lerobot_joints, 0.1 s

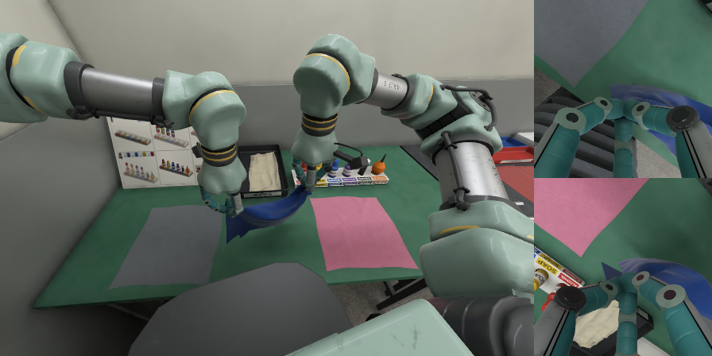R joints 102 46 -73 127 -124 141 123, 369 -216 202, 3 -8 -100, 5 100 -8, 0, tips 0 -5 146, 8 -1 147, -2 7 145. L joints 119 9 -102 109 -94 95 32, 380 -11 166, 1 7 -100, 84 -54 -3, 0, tips 0 7 144, 5 -2 145, -10 -5 144. Torso joints 267. Base. Head -17 43. Camera 105 -26 507, 70 -22 -68, -30 -96 0
{"right_j1.pos": 102.0, "right_j2.pos": 45.7, "right_j3.pos": -73.1, "right_j4.pos": 126.8, "right_j5.pos": -124.3, "right_j6.pos": 140.8, "right_j7.pos": 123.1, "right_grip.pos": 0, "right_thumb_x.pos": 0.0, "right_thumb_y.pos": -5.2, "right_thumb_z.pos": 146.1, "right_index_x.pos": 8.2, "right_index_y.pos": -0.5, "right_index_z.pos": 147.4, "right_middle_x.pos": -2.1, "right_middle_y.pos": 7.1, "right_middle_z.pos": 145.2, "left_j1.pos": 118.8, "left_j2.pos": 9.2, "left_j3.pos": -101.9, "left_j4.pos": 109.3, "left_j5.pos": -93.8, "left_j6.pos": 94.8, "left_j7.pos": 32.4, "left_grip.pos": 0, "left_thumb_x.pos": 0.0, "left_thumb_y.pos": 7.1, "left_thumb_z.pos": 144.2, "left_index_x.pos": 5.1, "left_index_y.pos": -2.2, "left_index_z.pos": 145.2, "left_middle_x.pos": -9.6, "left_middle_y.pos": -5.0, "left_middle_z.pos": 144.2, "t1.pos": 266.5, "forward.pos": 0.0, "left.pos": 0.0, "turn_left.pos": 0.0, "pan.pos": -17.2, "tilt.pos": 43.0}

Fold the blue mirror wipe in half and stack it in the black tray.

{"right_j1.pos": 98.6, "right_j2.pos": 45.1, "right_j3.pos": -68.6, "right_j4.pos": 131.8, "right_j5.pos": -122.2, "right_j6.pos": 142.7, "right_j7.pos": 133.3, "right_grip.pos": 26, "right_thumb_x.pos": 0.0, "right_thumb_y.pos": 20.0, "right_thumb_z.pos": 128.9, "right_index_x.pos": -27.0, "right_index_y.pos": -15.3, "right_index_z.pos": 117.3, "right_middle_x.pos": 24.5, "right_middle_y.pos": -13.9, "right_middle_z.pos": 118.6, "left_j1.pos": 118.4, "left_j2.pos": 8.9, "left_j3.pos": -102.2, "left_j4.pos": 112.5, "left_j5.pos": -94.8, "left_j6.pos": 94.0, "left_j7.pos": 30.8, "left_grip.pos": 0, "left_thumb_x.pos": 0.0, "left_thumb_y.pos": 0.4, "left_thumb_z.pos": 140.9, "left_index_x.pos": -7.7, "left_index_y.pos": 4.6, "left_index_z.pos": 136.8, "left_middle_x.pos": 2.2, "left_middle_y.pos": 1.2, "left_middle_z.pos": 137.2, "t1.pos": 266.5, "forward.pos": 0.0, "left.pos": -0.1, "turn_left.pos": 0.0, "pan.pos": -17.3, "tilt.pos": 43.0}
